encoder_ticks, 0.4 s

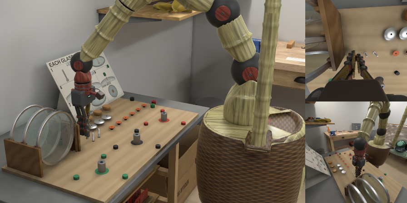R joints -9 28 28 86 0 39 19, 634 93 78, 0 0 -100, -17 -98 0, 4. Torso joints 253. Base. Camera -52 1391 772, 28 -89 -37, -95 -30 1
1949,2363,2363,3022,2048,2487,2261,4,253,0,0,2048

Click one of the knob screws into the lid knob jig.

1915,2273,2335,3064,2048,2567,2295,0,253,0,0,2048
